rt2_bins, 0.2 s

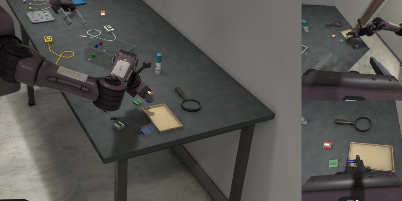R 627 -173 72, 61 0 -80, 1 -100 0, 23. L 484 158 309, 20 -78 -60, -77 -50 39, 110. Camera -399 -1550 1172, 51 67 -54, 81 -58 4

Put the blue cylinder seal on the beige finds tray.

0 129 96 126 127 128 127 213 128 128 128 128 128 128 0
